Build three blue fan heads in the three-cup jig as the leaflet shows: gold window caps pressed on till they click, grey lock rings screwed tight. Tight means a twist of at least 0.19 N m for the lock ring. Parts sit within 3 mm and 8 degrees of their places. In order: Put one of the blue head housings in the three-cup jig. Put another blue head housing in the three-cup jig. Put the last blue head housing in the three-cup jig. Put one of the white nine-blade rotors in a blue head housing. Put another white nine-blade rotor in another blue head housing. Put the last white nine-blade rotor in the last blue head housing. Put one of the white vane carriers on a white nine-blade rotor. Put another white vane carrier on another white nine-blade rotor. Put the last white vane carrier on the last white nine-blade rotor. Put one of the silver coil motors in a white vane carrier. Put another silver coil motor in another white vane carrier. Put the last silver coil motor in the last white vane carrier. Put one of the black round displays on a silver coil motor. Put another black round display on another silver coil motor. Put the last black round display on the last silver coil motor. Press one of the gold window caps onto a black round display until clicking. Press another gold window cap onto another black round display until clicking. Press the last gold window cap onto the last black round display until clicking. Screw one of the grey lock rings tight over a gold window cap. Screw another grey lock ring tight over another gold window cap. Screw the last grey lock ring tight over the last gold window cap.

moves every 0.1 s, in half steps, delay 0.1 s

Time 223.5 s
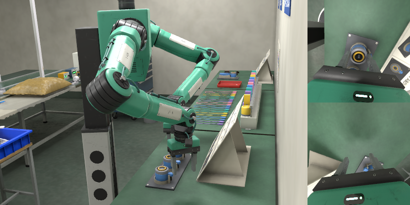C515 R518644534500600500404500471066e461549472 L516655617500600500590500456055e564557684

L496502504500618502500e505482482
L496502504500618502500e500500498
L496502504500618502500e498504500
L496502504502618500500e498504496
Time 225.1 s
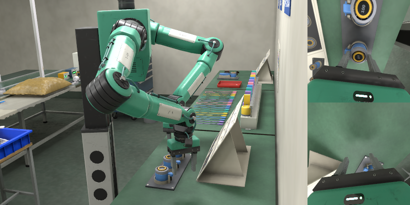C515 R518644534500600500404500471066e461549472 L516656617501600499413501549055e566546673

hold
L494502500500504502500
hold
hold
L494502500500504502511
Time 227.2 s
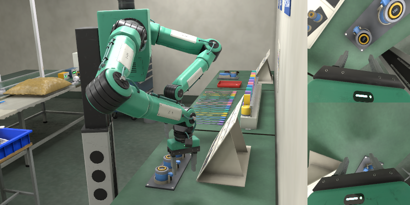C515 R518644534500600500404500471066e461549472 L515645631500600501406500465065e566552697

L508496610e477492629
L508498608500500500500e454510655
L508500610498504500500e429518668
L510500610498506498500e411514665
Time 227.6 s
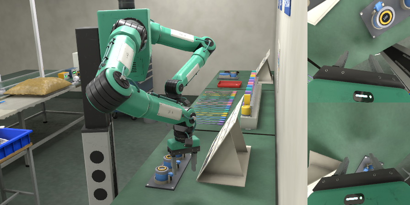C515 R518644534500600500404500471066e461548472 L517644656500600501410500456065e557552734

L510500602500506498500e414498641
L507500588500506498500e422488610
L506500564e434488582
L504500544500504500500e455490553
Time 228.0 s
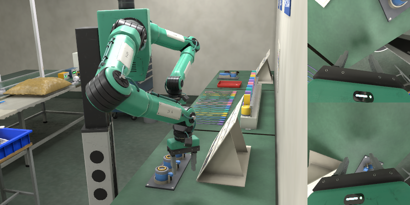C515 R517644534500600500404500471066e461548472 L519644674500600500408500460065e543551755

L501500524
hold
hold
hold
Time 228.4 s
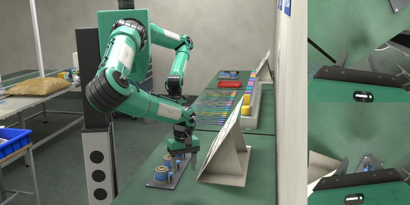C515 R518644534500600500404500471066e461549472 L519644680500600500408500462065e537550762

hold
hold
L498500500
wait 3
R495496512498490500500
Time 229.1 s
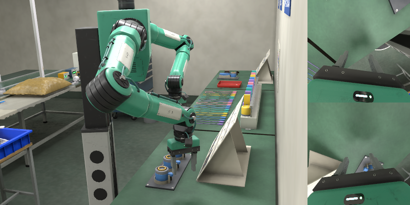C515 R518644534500600500404500471066e461549472 L519644680500600500408500462065e537550762

R491494525498478498500
R490492539500466498500
R487492549500458500500
R485492557500452500500
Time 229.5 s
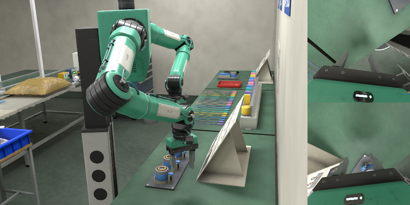C515 R516643540500600500411500454066e461554474 L519644680500600500408500462065e537550762

R483490563502448500500
R483490563502444500500
R483490563500444500500
R485492557500450498500
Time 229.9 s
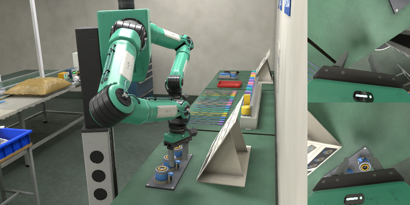C515 R513642552500600500435500424066e462565479 L519644680500600500408500462065e537550762

R485492553500456498500
R486492543500464500500
R490494533500472500500
R495496516500484500500
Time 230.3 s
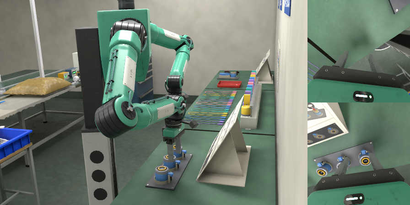C515 R510640562501600500460500408066e464573483 L519644680500600500408500462065e537550762

R496498506
hold
hold
hold
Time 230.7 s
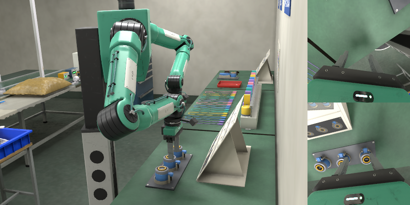C515 R510640564501600500465500406066e465574484 L519644680500600500408500462065e537550762

hold
R500500498
hold
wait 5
R503492480
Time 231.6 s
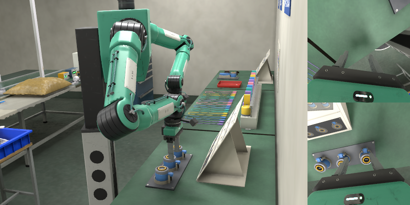C515 R510640564500600500464500407066e465574483 L519644680500600500408500462065e537550762

R510486457
R514478435
R518474421
R520472419
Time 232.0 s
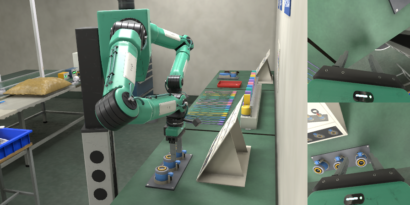C515 R513637554500600500465500407066e465564478 L519644680500600500408500462065e537550762

R520474425
R515478441
R510484457500500500500
R503492478
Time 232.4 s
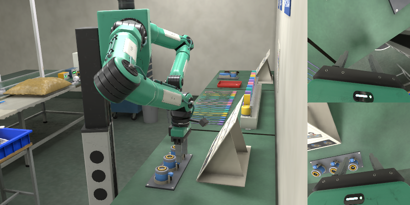C515 R517632539501600500464500407066e468541470 L519644680500600500408500462065e537550762

hold
R498498500
hold
hold
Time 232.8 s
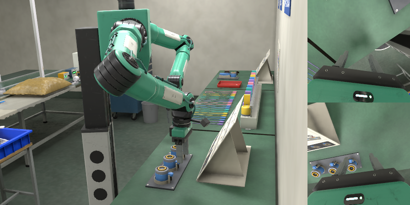C515 R517632537500600500465500407066e469536469 L519644680500600500408500462065e537550762

hold
hold
hold
hold
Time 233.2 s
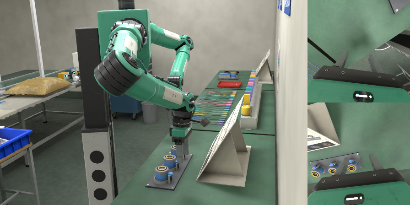C515 R517632537500600500465500407066e469536469 L519644680500600500408500462065e537550762

hold
hold
hold
hold
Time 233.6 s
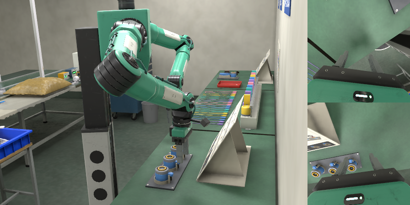C515 R517632537500600500465500407066e469536469 L519644680500600500408500462065e537550762

done
